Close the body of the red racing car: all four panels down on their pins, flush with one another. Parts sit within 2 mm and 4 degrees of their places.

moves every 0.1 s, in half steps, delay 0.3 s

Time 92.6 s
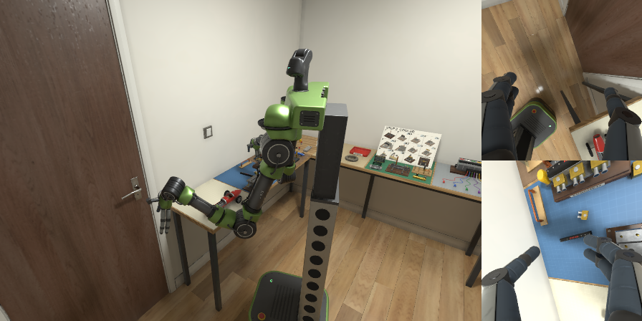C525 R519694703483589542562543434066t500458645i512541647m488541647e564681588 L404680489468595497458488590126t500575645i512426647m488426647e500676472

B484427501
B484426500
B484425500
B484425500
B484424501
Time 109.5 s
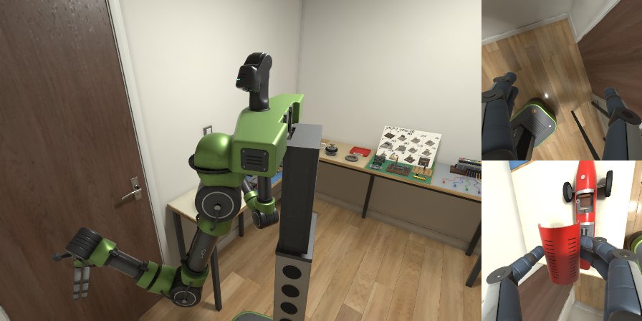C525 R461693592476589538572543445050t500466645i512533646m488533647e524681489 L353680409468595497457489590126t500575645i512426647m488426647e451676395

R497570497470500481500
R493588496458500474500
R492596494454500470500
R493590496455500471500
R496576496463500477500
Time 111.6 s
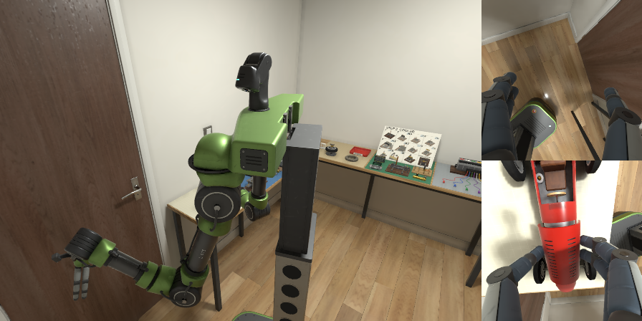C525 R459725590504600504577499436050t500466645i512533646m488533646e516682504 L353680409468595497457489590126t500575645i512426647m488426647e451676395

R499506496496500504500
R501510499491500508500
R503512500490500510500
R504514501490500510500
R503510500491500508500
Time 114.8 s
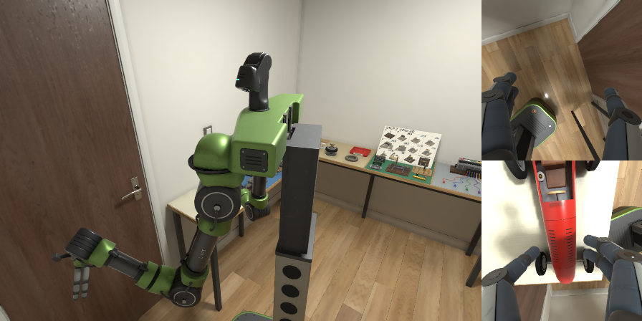C525 R459719590496600503577505437066t500458645i512540646m488541646e517682502 L353680409468595497457489590126t500575645i512426647m488426647e451676395

R513446482532500522500
R513450485530500519500
R511456486524500516500
R510464487518500513500
R507472490513500510500
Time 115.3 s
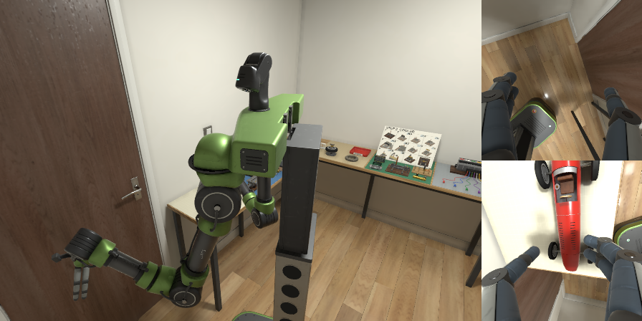C525 R461707587481595525574531441066t500458645i512540646m488541646e524681489 L353680408468595497457489590126t500575645i512426647m488426647e451676395

hold
hold
hold
hold
hold
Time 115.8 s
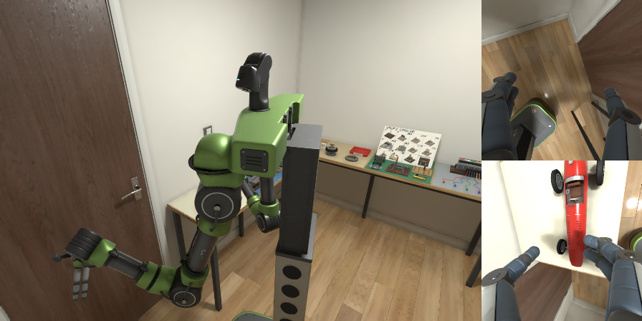C525 R462700585473589537571544446066t500458645i512540646m488541646e528680481 L353680408468595497457489590126t500575645i512426647m488426647e451676395

hold
hold
hold
hold
hold
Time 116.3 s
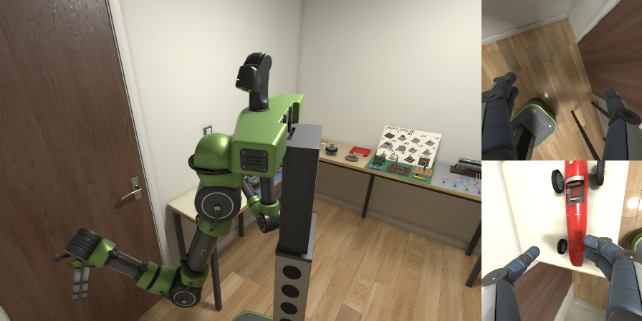C525 R462700585473589537571545446066t500458645i512540646m488541646e528680481 L353680409468595497457489590126t500575645i512426647m488426647e451676395

hold
hold
hold
hold
hold
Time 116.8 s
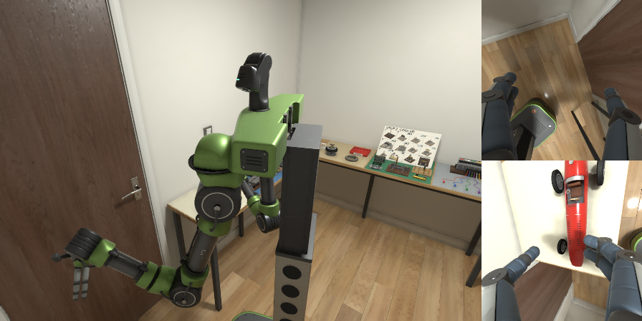C525 R462700585473589537571545446066t500458645i512540646m488541646e528680481 L353680409468595497457489590126t500575645i512426647m488426647e451676395

done
